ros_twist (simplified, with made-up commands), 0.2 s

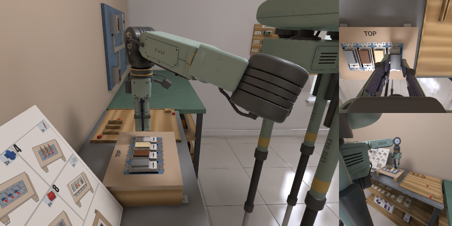R 630 -59 129, -1 -1 -100, -18 -98 1, 27. Base. Camera 700 553 405, -23 -90 -37, -97 23 2

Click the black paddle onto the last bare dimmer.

twist: {linear: {x: 0.006, y: 0.012, z: -0.048}, angular: {x: 0.00, y: 0.00, z: 0.00}}
gripper: {position: 0.020}
cmd_vel: {linear: {x: 0.000, y: 0.000}, angular: {z: 0.00}}
